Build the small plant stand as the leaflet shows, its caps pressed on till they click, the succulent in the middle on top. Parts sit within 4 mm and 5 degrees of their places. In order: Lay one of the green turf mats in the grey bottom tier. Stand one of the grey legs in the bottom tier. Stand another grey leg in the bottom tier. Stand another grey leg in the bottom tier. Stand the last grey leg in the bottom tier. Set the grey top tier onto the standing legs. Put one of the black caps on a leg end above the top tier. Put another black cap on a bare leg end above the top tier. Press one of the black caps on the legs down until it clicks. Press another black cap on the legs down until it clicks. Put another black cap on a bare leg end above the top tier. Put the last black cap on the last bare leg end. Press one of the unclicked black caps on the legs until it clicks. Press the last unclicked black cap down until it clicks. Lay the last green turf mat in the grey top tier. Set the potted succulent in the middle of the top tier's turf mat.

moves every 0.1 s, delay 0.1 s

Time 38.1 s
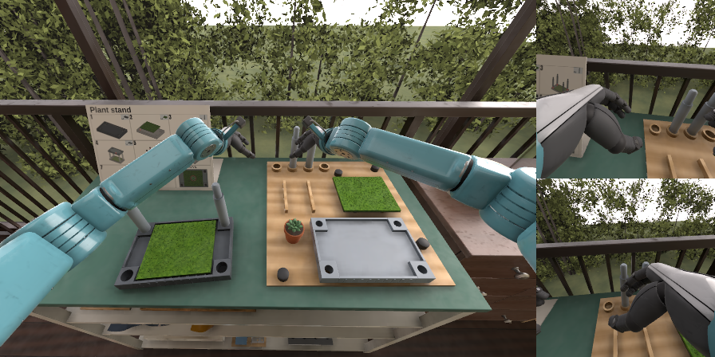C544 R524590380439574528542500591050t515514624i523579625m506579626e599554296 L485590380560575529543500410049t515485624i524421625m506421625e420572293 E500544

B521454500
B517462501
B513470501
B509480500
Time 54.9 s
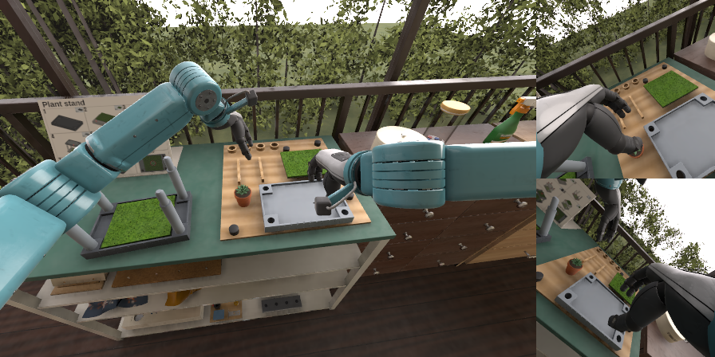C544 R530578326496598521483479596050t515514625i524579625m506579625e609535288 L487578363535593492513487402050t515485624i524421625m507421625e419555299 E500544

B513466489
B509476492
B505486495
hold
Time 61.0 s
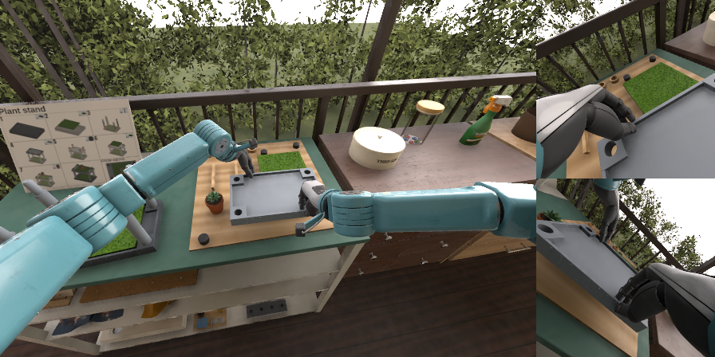C544 R526601338496598521486479597001t516537623i524553625m506553625e603548291 L485602377535593491510487401001t516460624i524445625m506444624e426563298 E500544

R489445506500503500500e489471510 L492444511500503500500
R490448506500503500500e487472509 L493447511500503500500
R492454505500503500500e488475507 L494452510500503500500
R493464504500502500500 L495462508
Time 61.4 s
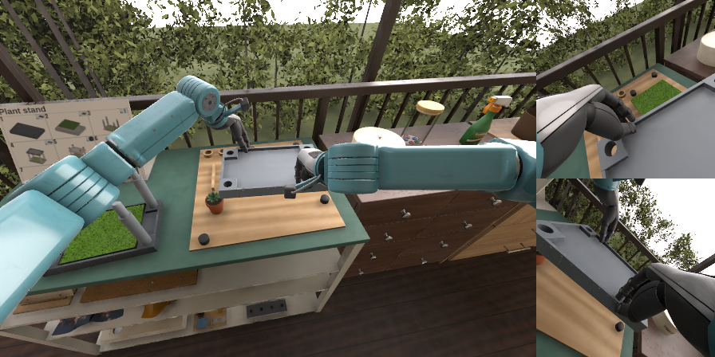C544 R522582340497598521490479597001t516537623i524553625m506553625e599536295 L483583380535593489506486401001t516461624i524445625m506444624e428550302 E500544

R495474503 L496472506501501500500
R498487501 L498486503
hold
R501500500500501500500 L499498501500500500500
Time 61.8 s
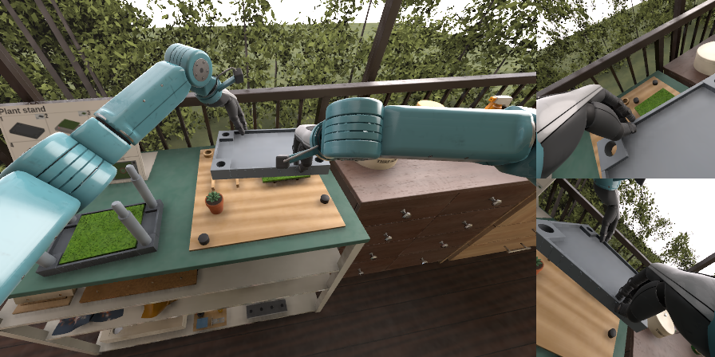C544 R521573341498598521491479597001t516537623i524553625m506553625e597533296 L482573382535593489504487401001t516461624i524445625m506444624e429546303 E500544

hold
R500500500500500500500
B499503501
B498509502
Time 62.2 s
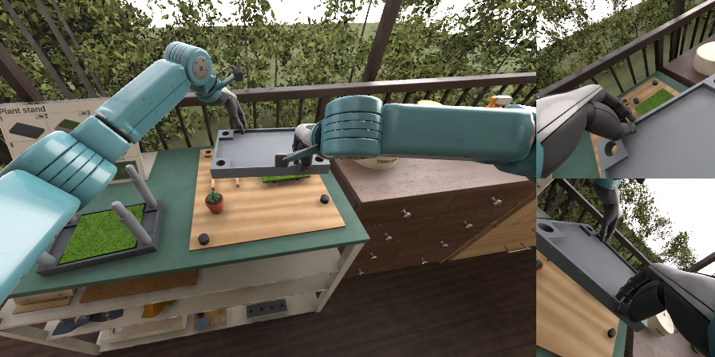C544 R521572341498598521491479597001t516537623i524553625m506553625e596533296 L481573382535593489504487401001t516461624i524445625m506444624e429546302 E500544

L498500500 B496518505
B495529507
B493538510
B491546512
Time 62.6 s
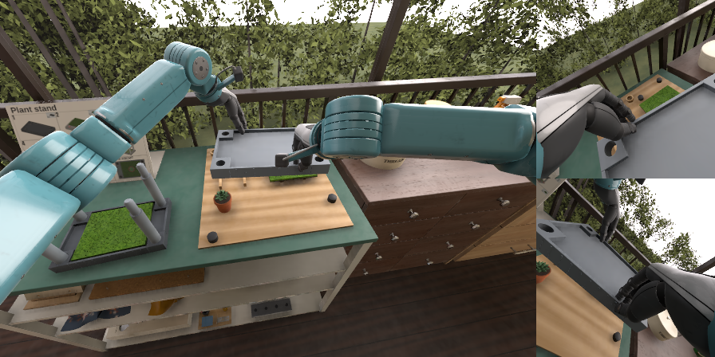C544 R520573341498598521491479597001t516537623i524553625m506553625e593533296 L481573382535593489504487401001t516461624i524445625m506444624e426546302 E500544

Rt501517494i497491496 B489552514
B488558515
B487562516
B486564516
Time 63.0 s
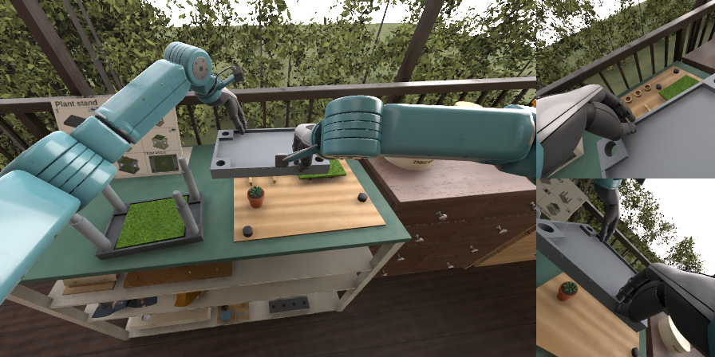C544 R521573341498598521491479597001t515537624i523553625m506553625e597533296 L481573382535593489504487401001t516461624i524445625m506444624e429546302 E500544

R500500499 B486565517
B486566517
B487564517
Li498509497m500509496 B487561516
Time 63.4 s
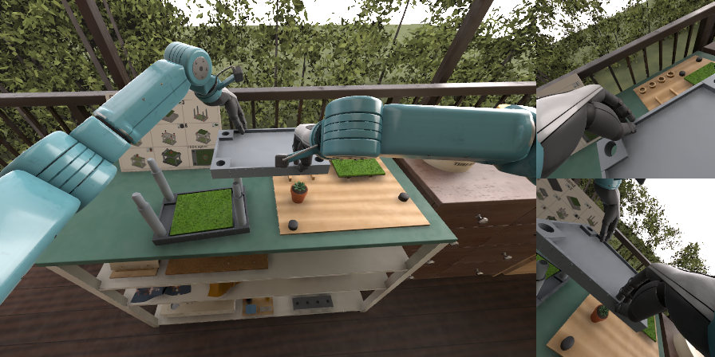C544 R521573341498598521491479597001t515537624i523553625m506553625e593533296 L481573382535593489504487401001t516461624i524445625m506444624e425546301 E500544

B488556515
B490550513
B491543511
B493535509
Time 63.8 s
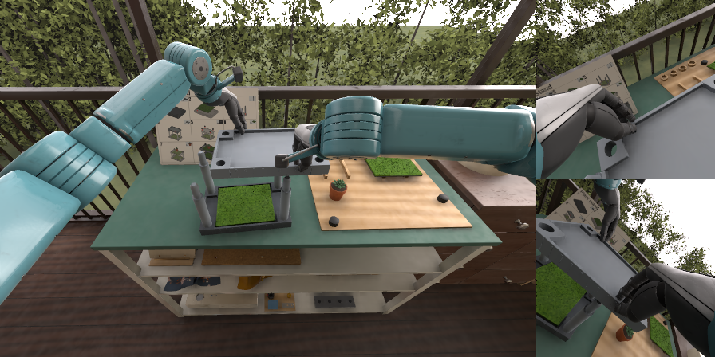C544 R521573341498598521491479597001t515537624i523553625m506553625e595533296 L482573382535593489504487401001t516461624i524445625m507445625e427546302 E500544

B495526507
B497516504
B498507502
hold
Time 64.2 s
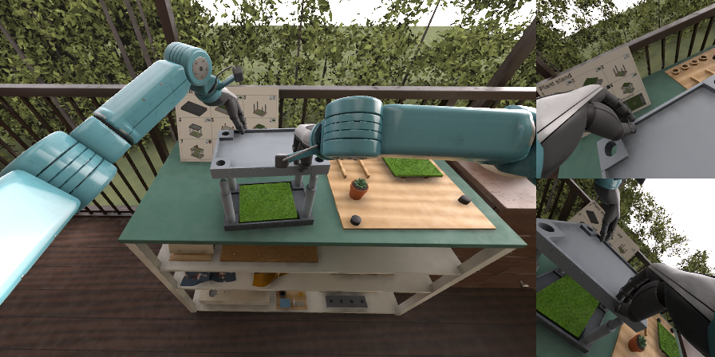C544 R521573341498598521491479597001t515537624i523553625m506553625e597533296 L482573382535593489504487401001t516461624i524445625m507445625e430546302 E500544

Rt500516494
hold
hold
hold
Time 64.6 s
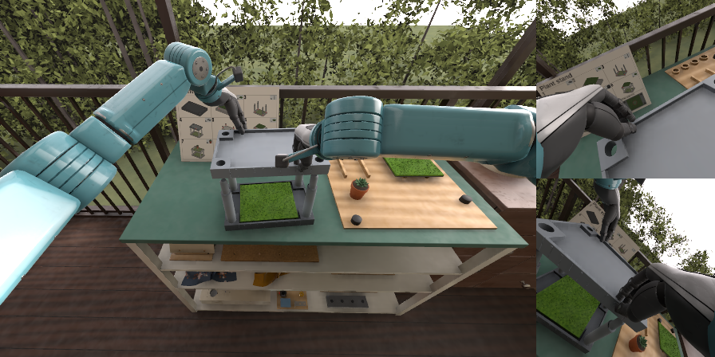C544 R521573341498598521491479597001t515537624i523553625m506553625e597533296 L481573382535593489504487401001t516461624i524445625m507445625e429546302 E500544

hold
R500505500501499500500 L499504499501499500500
R499510500502499499500 L497508499502499499500
R499509500 L497508499t500484494i499507497m498508496
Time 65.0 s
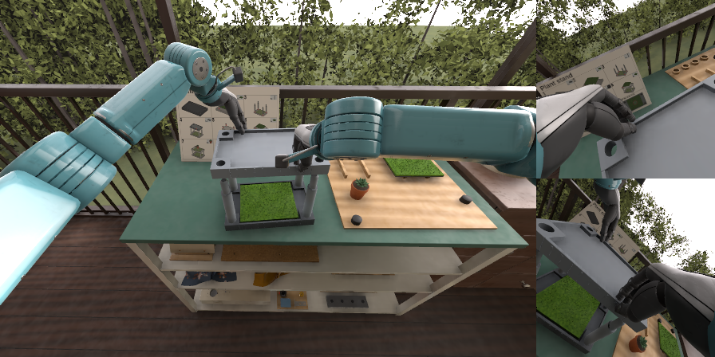C544 R520574341498598522491478597001t515537624i523553625m506553625e597534296 L481574382535593490505488401001t516461624i524445625m507445625e428548302 E500544

R499505500501499500500 L498504500t500486495i499506498m498507497
Lt500484494i499507497m499508496
L500500500500499500500t500482493i498508497
Lt501481492m500509495
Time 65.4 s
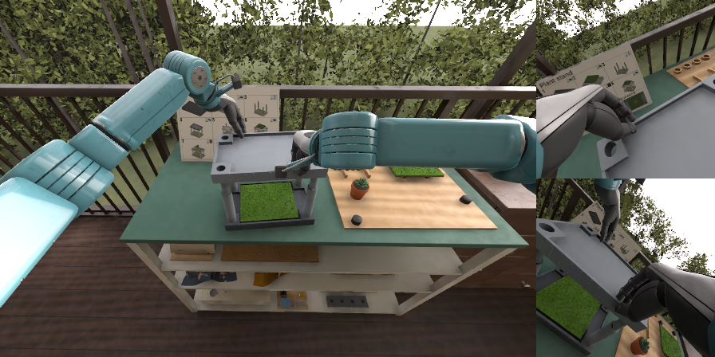C544 R520576341498597523490477597001t515537624i523553625m506553625e597535296 L481576382536593491505488401001t516461624i524445625m506445625e427549302 E500544

hold
hold
R501505500 L500504500501500500500
R500510500 L500510500
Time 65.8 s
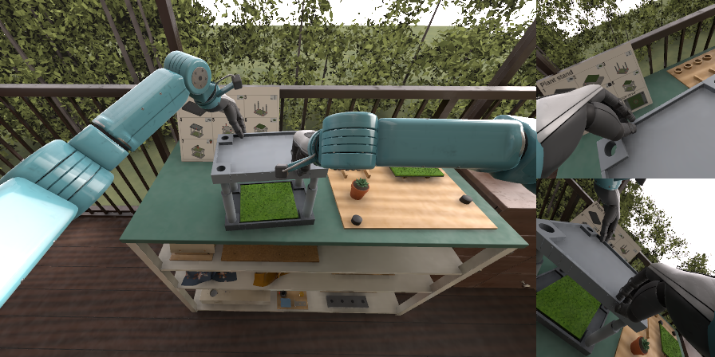C544 R520577342498597523490477597001t515537624i523553625m506553625e597536296 L481577382536593492506489401001t516461624i524445625m507445624e427549302 E500544

R500513500 L500513500t500484494i499507497m498508496
R500513500 L500513500t500487496i499505498m499506497
R501515500 L500515500
R500518500 L500518500t500487495
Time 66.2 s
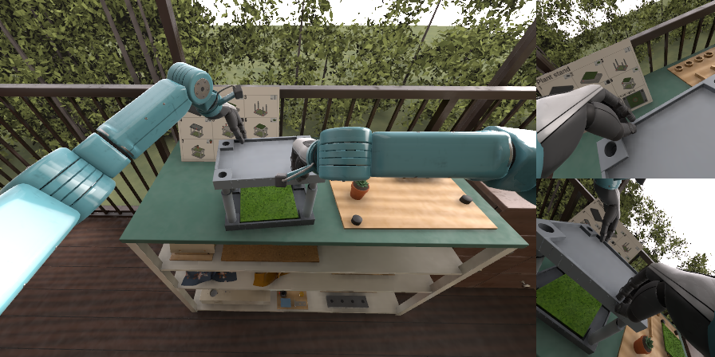C544 R520583342498597523490477597001t515537624i523553625m506553625e597539296 L481583382536593492506489401001t516461625i524445625m507445624e426553301 E500544

R500519500 L500519500t500485494i499506498m499507496
R500517500e499507500 L500516501t501483493i499507497m499508495
R500510499e499502500 L500510500t501481493i498508497m499509496
R500503499 Lm499509496
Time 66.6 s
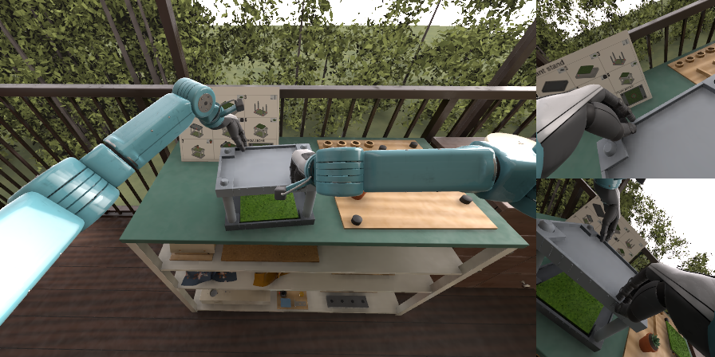C544 R520590342498597523490477597001t515537624i523553625m506553625e597542296 L481589382536593492506489401001t516461624i524445625m506445624e426556300 E500544

hold
Lm499509495
hold
Rt500508497i499496498m500495497 Lt500490497i499504499m500505498
Rt500501500i500499500m500499500 Lt501500500i501500500m501500500
R500499500t500499500i500501500m500501500 L499499500t500501500i500499500m500499500
R500498499t500499500i500501500m500502500 L499498500t500501500i500498500m500498500
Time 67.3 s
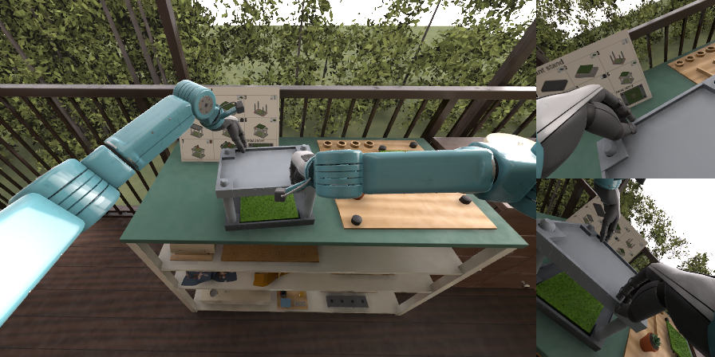C544 R520590342498597523490477597003t515535624i524554626m506554626e597542296 L481589382536593492506489401004t516463625i524444626m506444625e426556300 E500544

R500492498t500498500i500502500m500502500 L497492501t500501500i499498500m499498500
R501481495t500498500i500503500m500503500 L493482501t500502500i500497500m500497500
R505473494500501501500t500492500i500510500m500510500 L491474497t500509499i500492500m500492500
R513470494500503502500t500487500i500515500m500515500 L492471488t499514499i500487500m500486500
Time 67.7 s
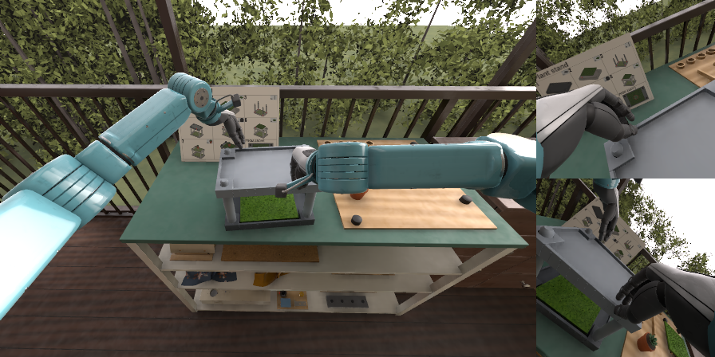C544 R521583340498597523490477597012t515532624i524559626m506559626e598539296 L478583382536593492506489401012t516466625i523440625m506439625e425553300 E500544

R526473494498507504500t500483500i500517500m500518500 L495473474501499500500t499517500i500484500m500483501
R542477495497511508500t500489500i500512500e535489476 L499477456502498499500m500489501e465504488
R553484496497513510500e544494466 L501485444503498498500e460509483
R559492496496514511500e544501460 L502493438503498498500
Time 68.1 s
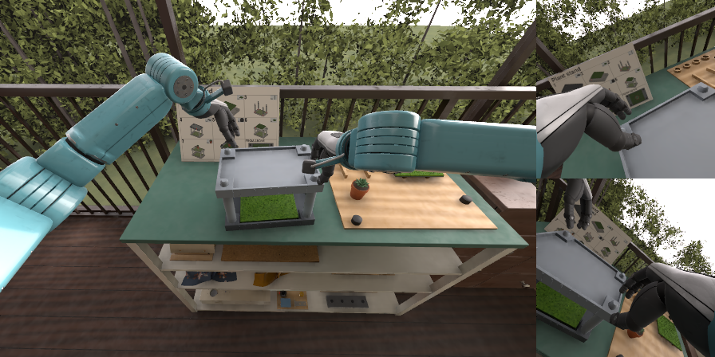C544 R537573338491597521506480598044t515517624i524576626m506576626e611535286 L477573366537593497508493401043t515482625i523424626m506424626e412554296 E500544

R560498496496515511500e541503456 L502499436503499498500
R560500496496515511500 L502501436503499497500
R558503496496514511500 L502503437503499497500
R555507496496514510500 L502508440502499497500
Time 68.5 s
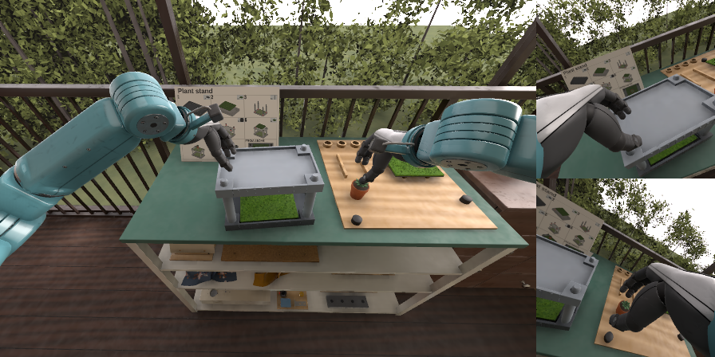C544 R561573336478596518529489595045t515517624i524576626m506577626e628537267 L478573340541591503510499401044t515483625i523424625m506424626e399560287 E500544

R548519497497512508500 L502520449501499498500
R536536498498509506500 L502537462500498500500
R526550498498506505500 L501551472499497502500
R521556499498505504500 L501557477499497503500e496526481
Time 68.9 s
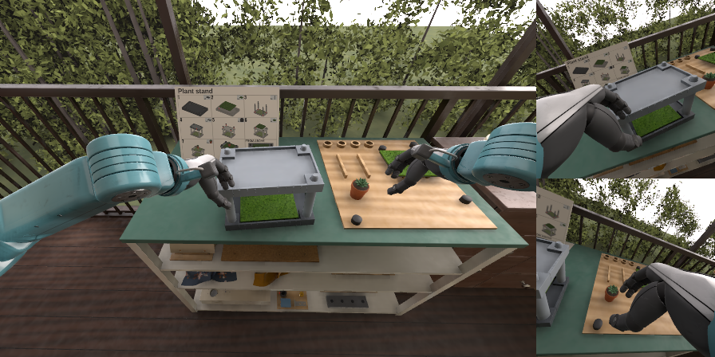C544 R577586335471594518543496590045t515517624i524576626m506577626e634541253 L479586323541591506514500401044t515483625i523424625m506424626e395569279 E500544

R519554499499505503500 L501554480499498503500e497523481
R516548498499505503500 L502547482500498502500e499521483
R513538498 L501538486500498501500
R510528499500502502500 L501528490500499501500
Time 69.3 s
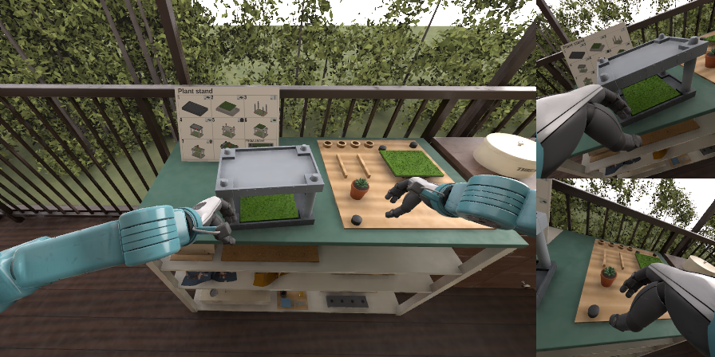C544 R584606335468593518548500588045t515517624i524576626m506577626e634545250 L479606315538592507517501401044t515483625i523424625m506424626e394578272 E500544

R506517500500502501500 L500517494500499501500
hold
hold
hold
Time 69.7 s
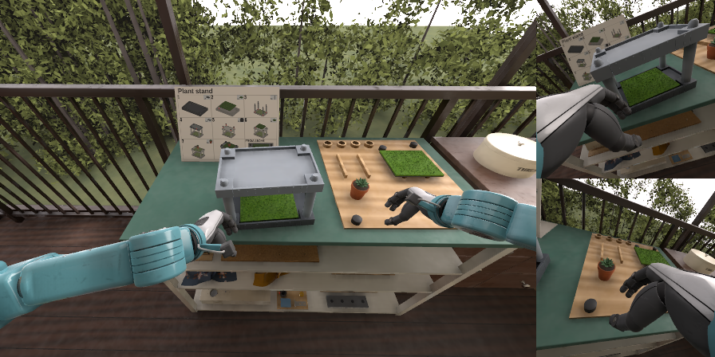C544 R586611334468593519550500587045t515517624i524576626m506577626e634546250 L479611313537593507518501402044t515483625i523424625m506424626e395580270 E500544

hold
B500499500
B500494500
B500485500
B500475500
B500465500
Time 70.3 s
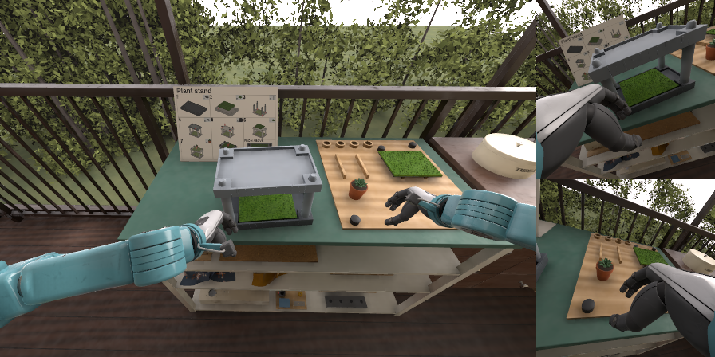C544 R586610334468593519550500587045t515517624i524576626m506577626e637546250 L479611313537593507518501402044t515483625i523424625m506424626e397580270 E500544

B500456500
B500448500
B500442500
B500437501
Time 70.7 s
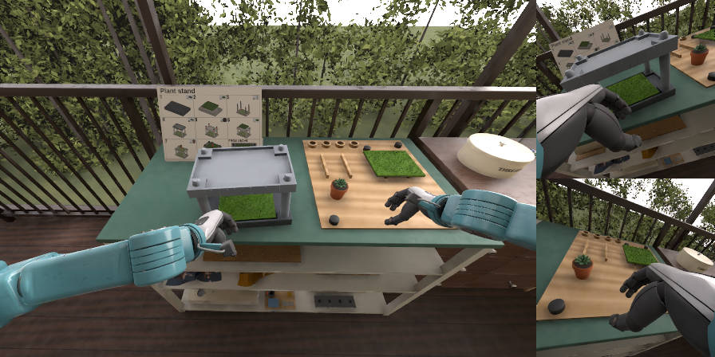C544 R586610334468593519550500587045t515517624i524576626m506577626e638546250 L479611313537593507518501402044t515483625i523424625m506424626e398580270 E500544

B500434501
B500433500
B500434500
B500436500
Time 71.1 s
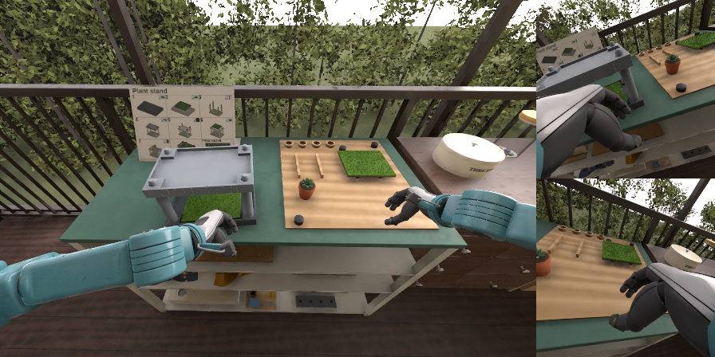C544 R586611334468593519550500587045t515517624i524576626m506577626e638546250 L479611313537593507518501402044t515483625i523424625m506424626e398580270 E500544

B500440500
B500445500
B500452501
B500460501
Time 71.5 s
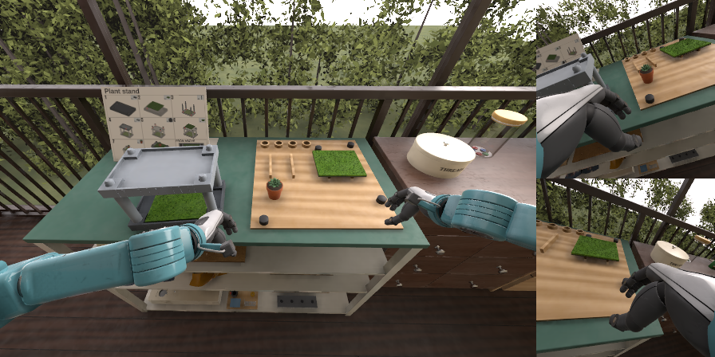C544 R585611335468593519550500587045t515517624i524576626m506577626e636546250 L479611313537593507518501402044t515483625i523424625m506424626e397580270 E500544

B500469500
B500479500
B500490500
hold
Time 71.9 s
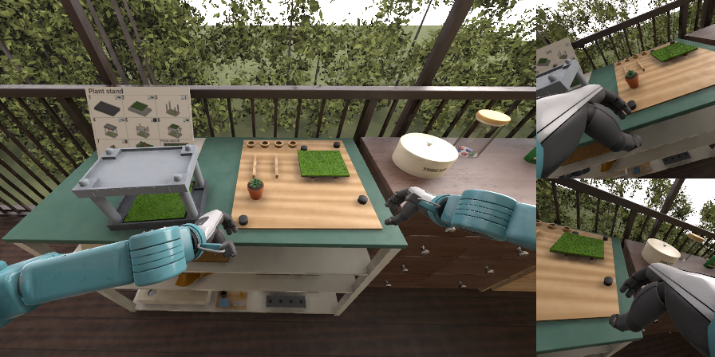C544 R585611335467593519550500587045t515517624i524576626m506577626e634546250 L479611313537593507518501402044t515483625i523424625m506424626e394580270 E500544

hold
hold
hold
hold
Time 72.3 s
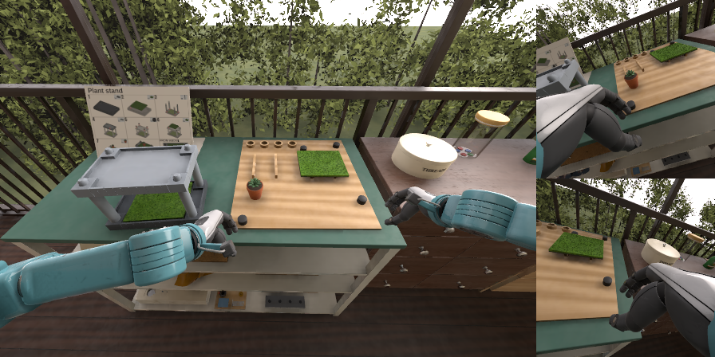C544 R586611334468593519550500587045t515517624i524576626m506577626e634546250 L479611313537593507518501402044t515483625i523424625m506424626e395580270 E500544

R500500500
hold
hold
R500504514 L500503514
R499507529 L499507529
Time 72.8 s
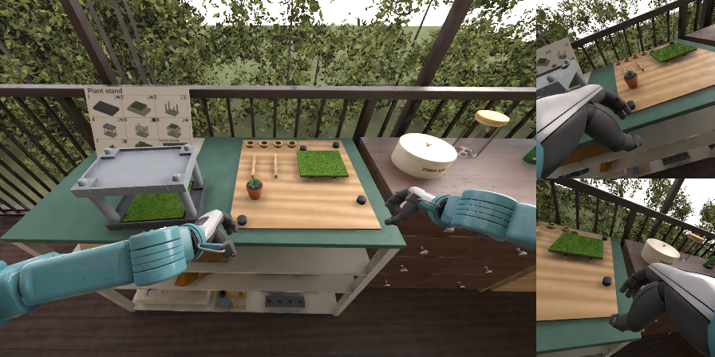C544 R586611335468593519550500587045t515517624i524576626m506577626e634546252 L479611314537593507518501402044t515483625i523424625m506424626e395580271 E500544

R497511542 L499511543
R498512548 L498512549
R498511545 L498511546e509495513
R498509539 L498509539
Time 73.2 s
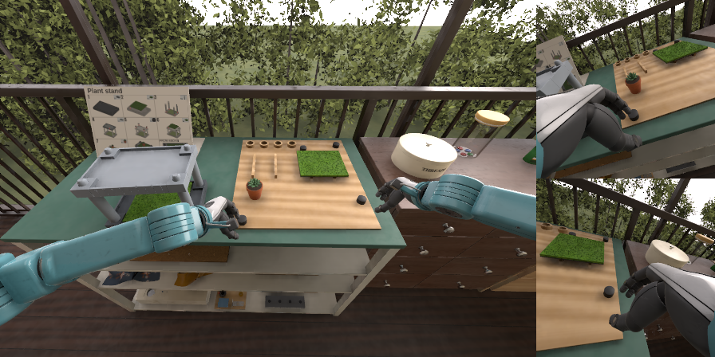C544 R585616354468593518550501587045t515517624i524576626m506577626e627551265 L478616334537593507518500402044t515483625i523424625m506424626e398578275 E500544

R499507529 L499507529
R500505520 L499505520
R500502510 L500502511
R500500504 L500501504500500500500
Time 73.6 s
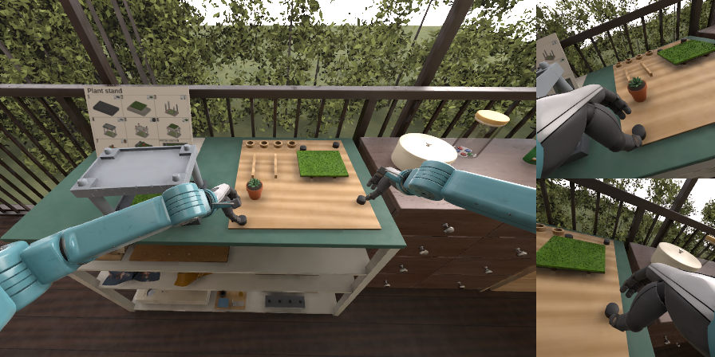C544 R584618363468593518550500587045t515517624i524576626m506577626e622554272 L478618343537593507518500402044t515483625i523424625m506424626e401578278 E500544

L500500500
hold
hold
R498511501e497502504 L503511500
R496521502e494506506 L505521500
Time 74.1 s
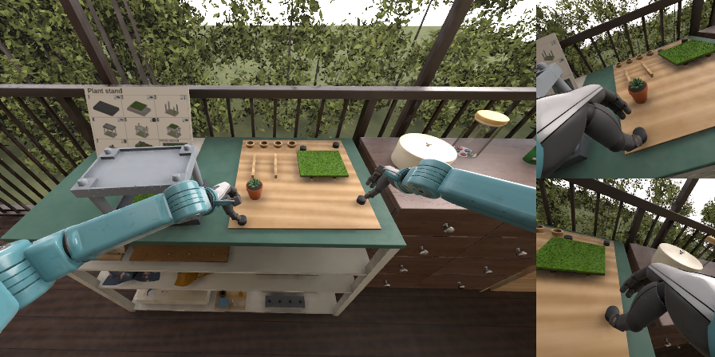C544 R584618364468593519550500587045t515517624i524576626m506577626e622554273 L478618343537593507518500402044t515483625i523424625m506424626e402579278 E500544

R496523503 L505523500
R497519502 L504518500
R498515500 L501516499
R499512500 L500512500
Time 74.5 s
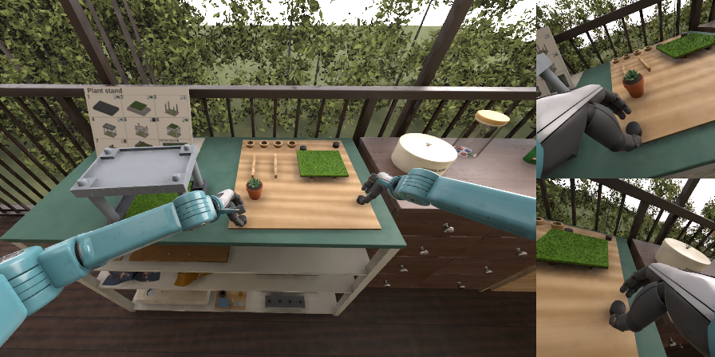C544 R583627365468593518550500587045t515517624i524576626m506577626e619558274 L480627343537593507517500402044t515483625i523424625m506424626e404582276 E500544

R500508500 L500508500
R501505500 L501504500
L500502500
hold
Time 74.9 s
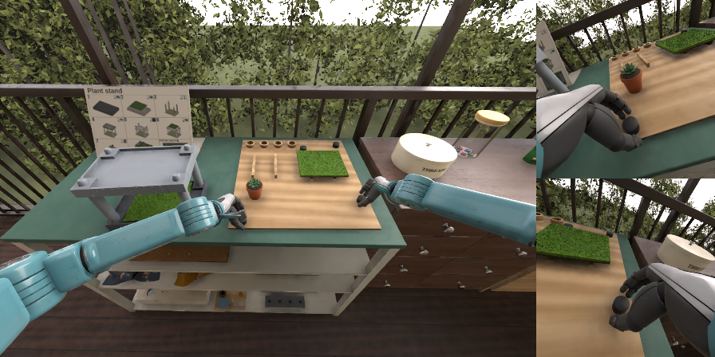C544 R583630365468593519550500587045t515517624i524576626m506577626e619559275 L480630343537593507517500402044t515483625i523424625m506424626e404583276 E500544

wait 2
Rt500503501i500497500m500497500 Lt500494500i500503500m500503500
Rt500509501i500491500m500491500 Lt500488500i500509500m500509500
Rt500512500i500487500m500487500 Lt500487500i500512500m500512500
Ri500495500m500491500 Lt500493500i500508500m500512500
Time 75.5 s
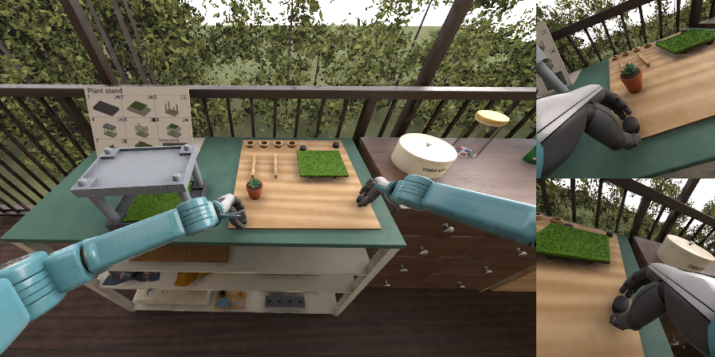C544 R583630365468593519550500587034t515522625i524570626m506572626e619559275 L480630343537593507518501402031t515475625i523429626m506428626e404583276 E500544

Rt501506499i500497499m500497499 Lt500499500i500501500m500506500
R499501500t501510497i499495498m500496497 Lt501495498i500503499m500501499
Rt501514496i499492498m499493497 Lt501489497i500505499m500503498
Rt501508498i499494499m500496499 Lt502484495i499508498m499506497
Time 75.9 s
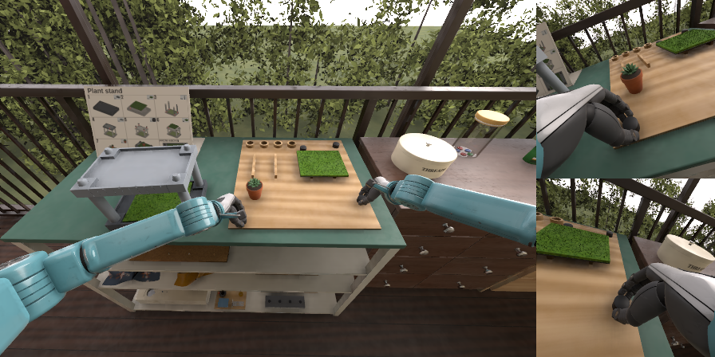C544 R583630365468593519550500587024t515528624i524566625m507567625e619559275 L480630343537593507518501402024t515472625i524433626m507433626e404583276 E500544

Lt502485496i499509498m499508497
Rm500496499 Lt501488497i499508498m500507498
Lt501490497i499507498m500505498
hold
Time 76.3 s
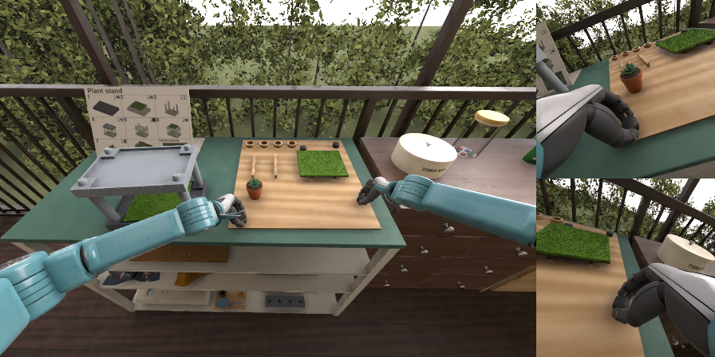C544 R583630365468593519550500587023t515528624i524566625m507567625e619559275 L480630343537593507518500402022t515471624i524433626m506433625e404583276 E500544

hold
R499488500 L500488501
R496475501500499500500 L499475502e496488507
R487468503500496500500 L496468507e494483509
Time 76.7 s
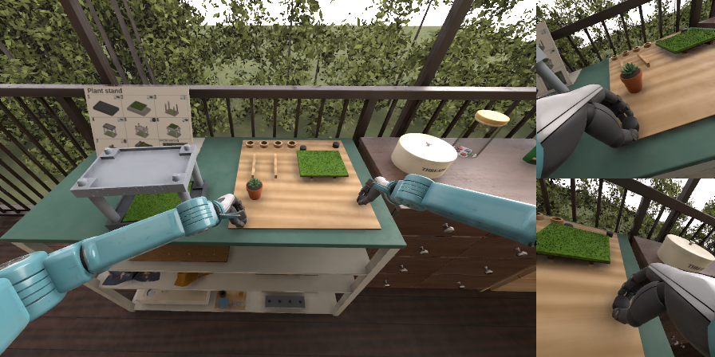C544 R582627365468593519550500587023t515528624i524566625m506567625e620557274 L480627343537593507518500402023t515471624i524434625m506434625e403581277 E500544

R475469505500493500500 L493469511
R465470507500491500500 L490469516
R461469508500490500500 L489469518500501500500
R460468509500489501500e488487517 L488469519
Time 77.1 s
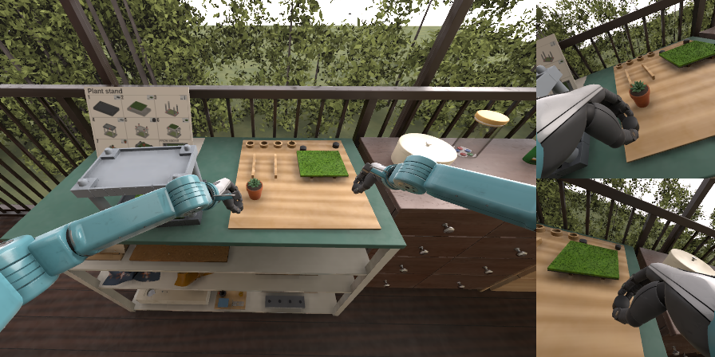C544 R571614367466593515541500591023t515528624i524566625m506567625e617553279 L477614349537593507517500402023t515471624i524434625m506434625e401574281 E500544

R460468509500489501500e486484519 L488468519500501500500
R459468509500489500500e484486519 L488468519
R459469508500489500500 L489469519500501500500
R460469508500489500500 L489469519
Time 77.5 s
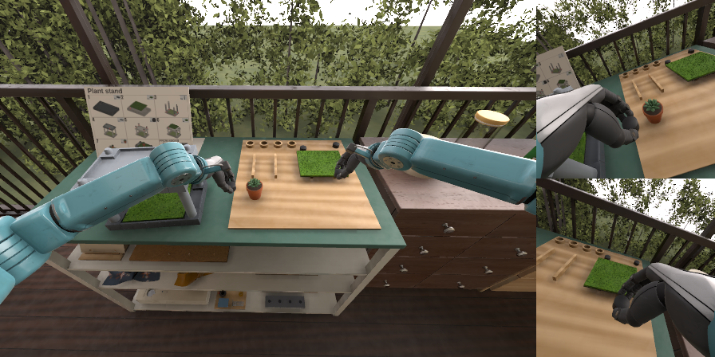C544 R554601370464593510525500597023t515528624i524566625m506567625e611547286 L472601356537593506516500401023t515471624i524434625m506434625e400567285 E500544

R460469508500489500500 L489468519
R459468509500489500500 L489468519
R459469509500489500500 L489469518500501500500
R463472508500490500500e475485516 L489471517e501481508
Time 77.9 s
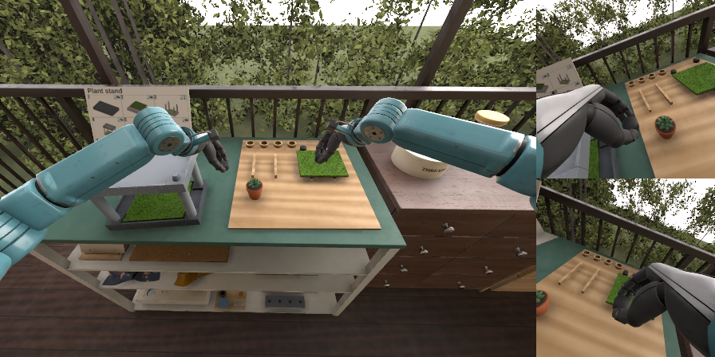C544 R537588374463593503509500600023t515528624i524566625m506567625e601542294 L467587364537593506515500401023t515471624i524434625m506434625e401560288 E500544

R468474507500492500500 L490475515
R475480505500494500500 L493481512
R482486503501495501500 L496486508
R491494502t500508498m500497499 L498493504
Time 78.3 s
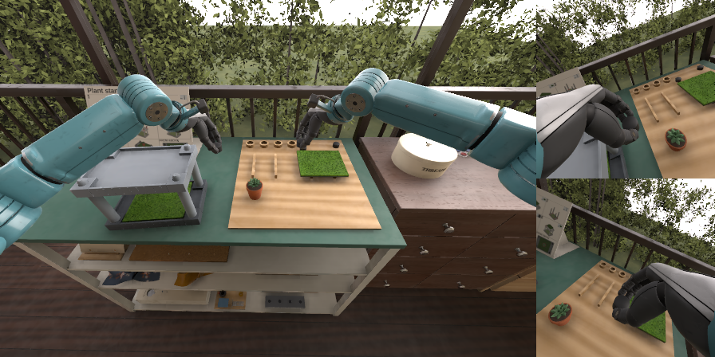C544 R524578376463593499498500600023t515528624i524566625m506567625e593537298 L463578370537593505515500401023t515471624i524434625m506434625e402554291 E500544

hold
R500500500500500500500 L500500500
hold
hold
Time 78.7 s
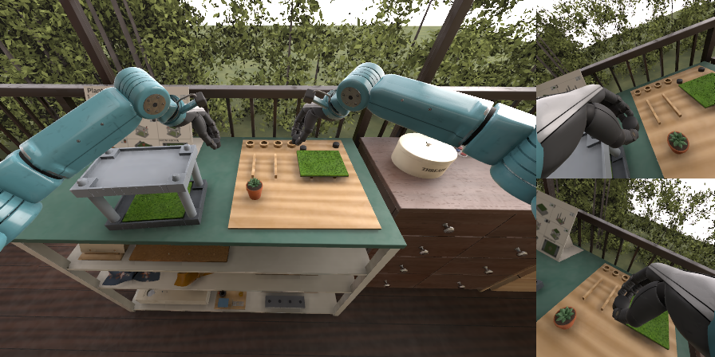C544 R523577376462593499497500600023t514528624i524565625m506567625e592537299 L463576371537593506515500401023t515471624i524434625m506434625e402554291 E500544

B500503500
B501510500
B501521500
B502532500
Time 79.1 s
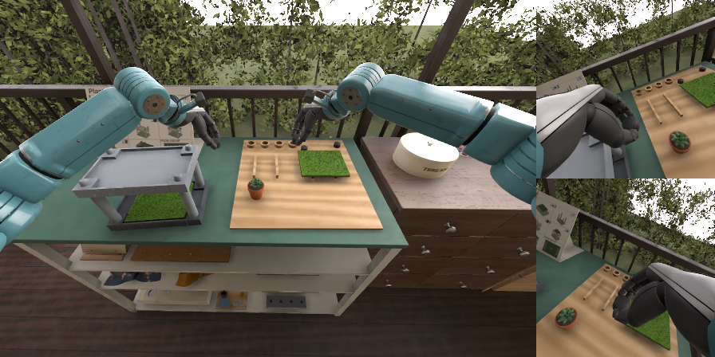C544 R523577376462592499497500600023t514528624i524565625m506567625e593537298 L463576371537593506515500401023t515471624i524434625m506434625e403554291 E500544

B502543499
B503551499
B503557499
B504562499
